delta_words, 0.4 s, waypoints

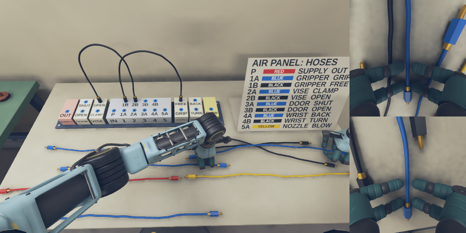R 617 652 289, 0 100 0, 25 0 97, 12, tips 19 -14 109, 19 14 109, -19 14 109, -19 -14 109. L 106 652 270, 0 100 0, 18 0 -98, 8, tips 19 12 109, 19 -12 109, -19 -12 108, -19 12 108. Base. Head 0 54. Camera 644, 0 81 58, 100 0 0

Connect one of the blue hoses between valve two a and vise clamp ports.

R down 3 tipaway 0 close 12t500508500i500493500m500495500r500505500 L left 1 down 3 away 1 tipaway 0 close 8t500493500i500507500m500501500r500499500 B500500500
